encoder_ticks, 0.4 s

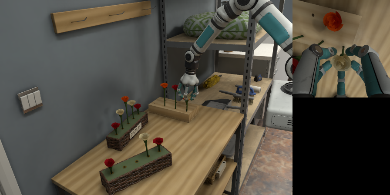R joints 18 38 102 4 33 -153, 608 -163 160, 13 -1 -99, -66 74 -9, 43, tips 0 -29 147, 27 -9 147, 17 24 147, -18 24 147, -29 -9 148. Torso joints 774. Base. Camera 144 1067 744, 48 -78 -40, -87 -49 -8
2247,2480,3209,2090,2419,313,43,0,-29,147,27,-9,147,17,24,147,-18,24,147,-29,-9,148,774,0,0,2048

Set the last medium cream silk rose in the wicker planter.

2248,2465,3212,2088,2431,314,26,0,-23,144,18,-6,144,11,16,144,-12,17,144,-18,-6,143,774,0,0,2048
